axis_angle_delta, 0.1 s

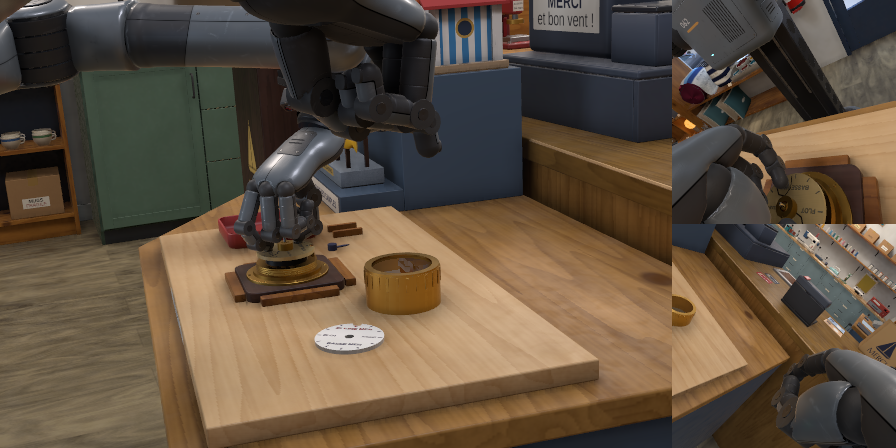R 516 -193 1085, 8 3 -100, 92 37 8, 0, tips 35 77 95, 30 110 120, 6 40 65, -13 38 60. L 548 282 902, -1 0 -100, 81 59 -1, 14, tips 18 -25 108, 26 -67 109, 6 -44 75, -13 -40 67. Camera 383 -698 1195, 22 94 -26, 97 -24 -7

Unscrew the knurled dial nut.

right position: 0.0 0.0 0.0; thumb: 0.0 0.0 0.0; index: 0.0 0.0 0.0; middle: 0.0 0.0 0.0; ring: 0.0 -0.1 0.1
left position: 0.0 0.0 0.0; gripper: 0.9; thumb: 0.0 -0.3 0.0; index: 0.0 0.5 0.0; middle: 0.0 0.0 0.0; ring: 0.0 0.0 0.0
